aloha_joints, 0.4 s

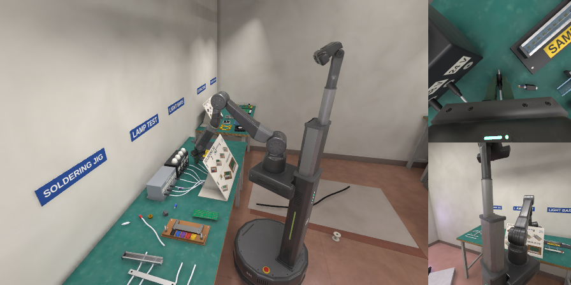R joints -25 64 84 -25 20 54, 633 163 810, 27 -3 -96, -12 -99 0, 11. Torso joints 528. Base. Camera -454 1100 1666, 62 -65 -43, -73 -69 -1
[-0.431, 1.112, 1.472, -0.436, 0.347, 0.946, 0.10, 0.528, 0.000, 0.000, 0.000]

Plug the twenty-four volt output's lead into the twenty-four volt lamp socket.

[-0.427, 1.088, 1.390, -0.114, 0.401, 0.271, 0.00, 0.528, 0.000, 0.000, 0.000]
